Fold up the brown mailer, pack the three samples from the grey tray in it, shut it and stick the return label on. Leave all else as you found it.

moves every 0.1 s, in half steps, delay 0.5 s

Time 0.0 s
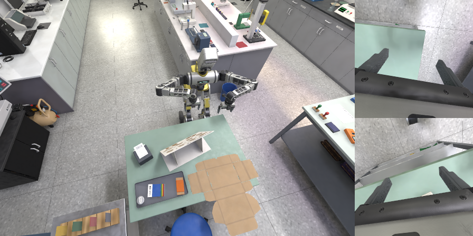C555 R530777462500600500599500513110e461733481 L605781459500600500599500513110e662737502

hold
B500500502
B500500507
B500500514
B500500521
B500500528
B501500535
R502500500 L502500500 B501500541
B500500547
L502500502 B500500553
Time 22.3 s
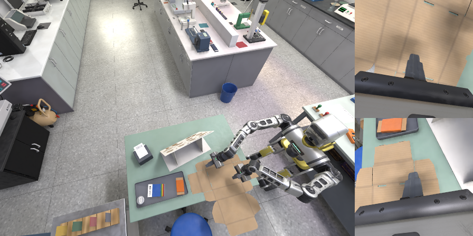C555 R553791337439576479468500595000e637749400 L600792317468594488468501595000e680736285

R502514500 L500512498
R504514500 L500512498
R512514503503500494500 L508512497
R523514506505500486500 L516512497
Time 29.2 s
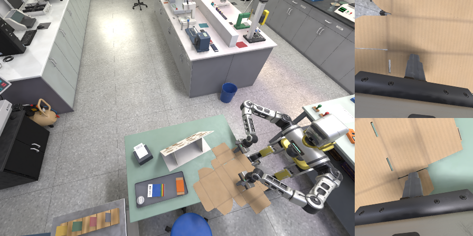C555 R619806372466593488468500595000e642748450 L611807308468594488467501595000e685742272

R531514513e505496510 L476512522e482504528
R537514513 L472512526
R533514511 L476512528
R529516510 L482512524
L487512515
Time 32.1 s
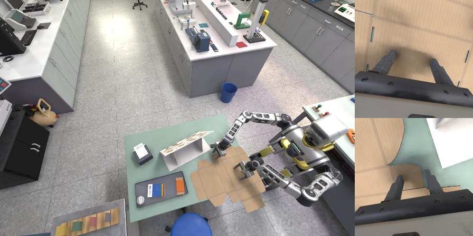C555 R575805363478596484468508594049e635751426 L615807327464592488469500595079e681739281

hold
hold
R498504500
hold
hold
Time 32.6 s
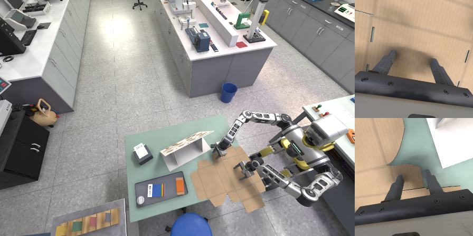C555 R576805364478596484468508595049e635751427 L615807327464592488469500595079e681739281

R500510500
R502516500500502498500
R504514496
R503506490
R505506484500500500500
R504504482
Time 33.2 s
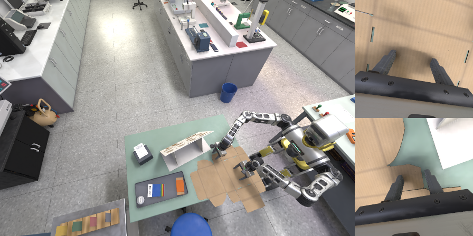C555 R575805363478596484468508595049e635751426 L615807327464592488469500595079e681739281

R503498486498500498500
R501490488496498498500
R503476488492498499500
R503466486490500497500
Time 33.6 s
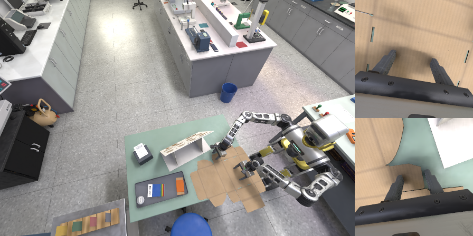C555 R576807363478596485470508595050e635752425 L615807327464592488469500595079e681739281

R506460479490500497500
R508456473490498497500
R509456465488498495500
R509464467486498495500
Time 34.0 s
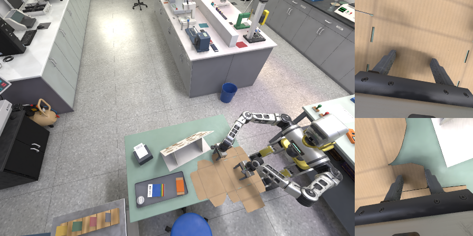C555 R576806362478596485470508595050e635752425 L615807327464592488469500595079e681739281

R500482496486500495500
R490504527488500495500
R483528542
R487548535
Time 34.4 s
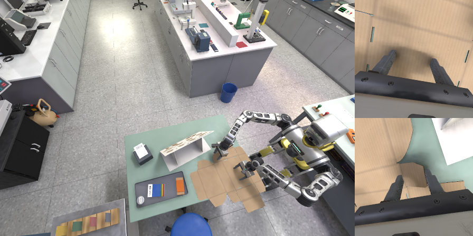C555 R577797359479596480470513594050e635749425 L615807327464592488469500595079e681739281

R493558517
R496552502
R500532496
R500514498
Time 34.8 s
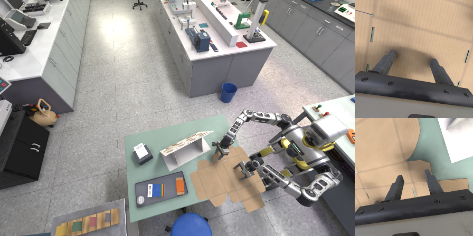C555 R577793359482594471470523593049e635749428 L615807327464592488469500595079e681739281

R498504500
hold
R498500498
R501494486
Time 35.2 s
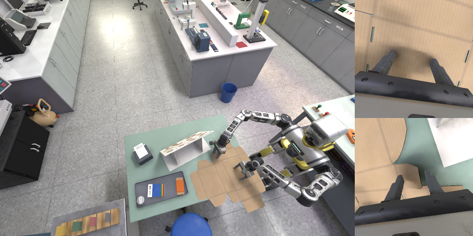C555 R576803363482594470470524592049e636754431 L615807327464592488469500595079e681739281

R506484473
R507470469e498476480
R507458467498500500493
R512458455498498498500
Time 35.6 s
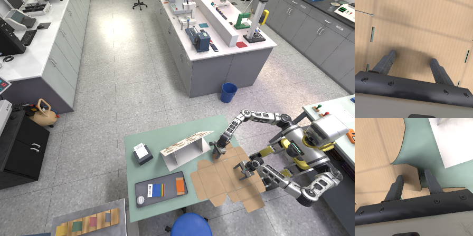C555 R576805363482594470470524592049e636754431 L615807327464592488469500595079e681739281

R516468449500498498491
R516478449
R514488451498500500494
R512500451494500499500
